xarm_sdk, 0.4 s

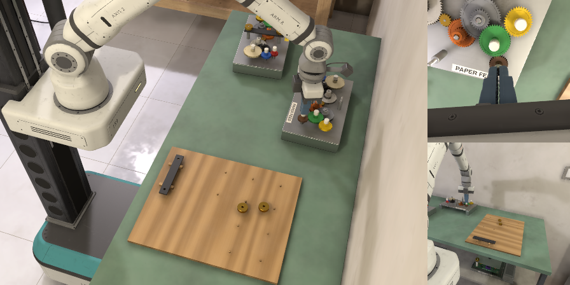R 665 137 947, 0 0 -100, 35 -94 0, 2. Base. Camera 714 -822 1893, -20 62 -76, 95 31 0
arm.set_servo_cartesian([665.0, 137.2, 947.5, -179.9, -0.1, 20.4])
arm.set_gripper_position(16)
base.move(0.0, 0.0, 0.0)

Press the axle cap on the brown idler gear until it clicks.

arm.set_servo_cartesian([664.5, 137.1, 949.4, -179.9, -0.2, 20.4])
arm.set_gripper_position(160)
